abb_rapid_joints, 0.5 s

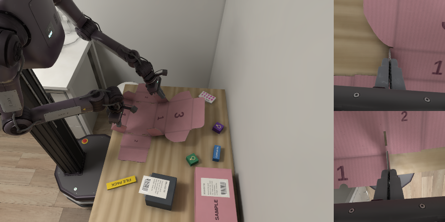R joints -18 7 -25 103 1 -87 35, 304 -97 84, -6 0 -100, -18 -98 1, 2. L joints 14 18 -41 77 -13 -52 45, 529 92 73, 44 -8 -89, -17 -98 0, 2. Torso joints 919. Base. Camera 505 -767 1014, 3 62 -78, 100 -5 0
T_ROB_R: MoveAbsJ [-18.3,6.8,-24.7,103.4,0.9,-86.9,34.9], vmax, fine, tool0;
T_ROB_R: g_MoveTo 1.8;
T_ROB_L: MoveAbsJ [13.7,17.8,-40.8,77.4,-13.0,-52.4,45.4], vmax, fine, tool0;
T_ROB_L: g_MoveTo 2.1;
Set_torso [919.3];
Set_base [0.0,0.0,0.0];

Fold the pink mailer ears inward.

T_ROB_R: MoveAbsJ [-12.6,2.3,-20.0,96.3,-0.8,-87.8,31.5], vmax, fine, tool0;
T_ROB_R: g_MoveTo 0.0;
T_ROB_L: MoveAbsJ [8.3,27.1,-55.4,84.1,14.3,-35.0,41.0], vmax, fine, tool0;
T_ROB_L: g_MoveTo 0.0;
Set_base [-0.1,0.0,0.0];
